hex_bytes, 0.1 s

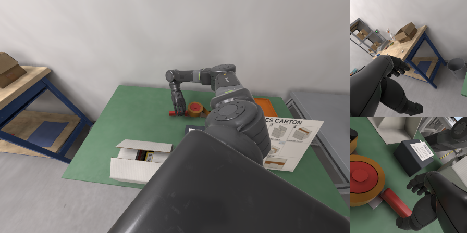R 36 606 512, 0 100 0, 32 0 -95, 68, tips 15 6 124, 21 88 126, 4 88 125, -13 89 122, -28 91 109. L -569 298 -36, -21 95 23, 63 32 -71, 80, tips 15 1 125, 21 -94 125, 4 -95 125, -12 -95 122, -28 -96 106. Base. Head -52 53. Camera 680, 0 80 60, 100 0 0

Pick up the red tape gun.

8157ED8BF8008008004A38008008008008008008008008008008008008008008008018047FD8008008002A1800800800800800800800800800800800800800800800800800800800800
